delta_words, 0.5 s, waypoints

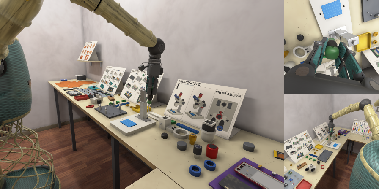R 52 183 807, -8 99 10, -12 -11 99, 31. Base. Camera 393, 0 25 97, 100 -2 0

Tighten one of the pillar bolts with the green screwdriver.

R left 1 down 4 tipnear 6 cw 67 tipleft 6 close 13 B500500500
